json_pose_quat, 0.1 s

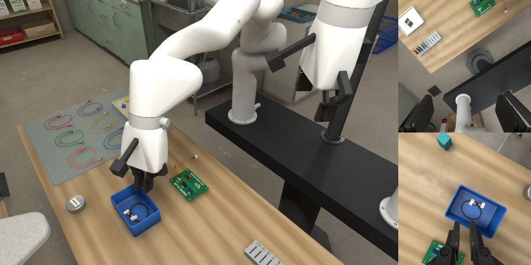R 652 -83 115, 28 12 -95, 46 -89 3, 15. L 370 134 329, 1 -7 -100, -56 -83 5, 89. Camera 812 364 626, -46 -62 -63, -79 62 -4
{"right": {"position": [0.652, -0.083, 0.115], "rotation": [0.023, -0.960, -0.235, -0.153], "gripper": 0.015}, "left": {"position": [0.370, 0.134, 0.329], "rotation": [0.031, 0.956, -0.291, 0.017], "gripper": 0.089}}

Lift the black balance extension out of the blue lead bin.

{"right": {"position": [0.666, -0.076, 0.102], "rotation": [0.011, -0.968, -0.241, -0.070]}, "left": {"position": [0.369, 0.134, 0.329]}}
